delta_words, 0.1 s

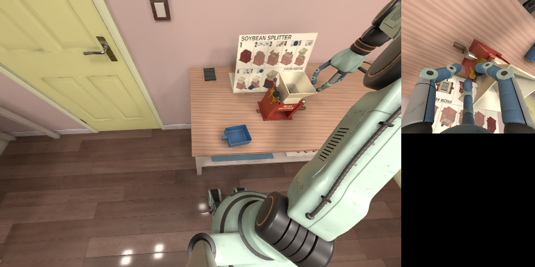R 526 429 459, -12 99 -4, -99 -12 -1, 32, tips 0 -24 146, 21 12 147, -21 12 146. Base. Camera 620, 0 89 46, 100 0 0

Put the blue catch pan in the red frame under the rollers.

R left 24 up 50 near 7 tipaway 7 cw 8 tipright 5 close 1t500500500i500500500m500500500 B500500500
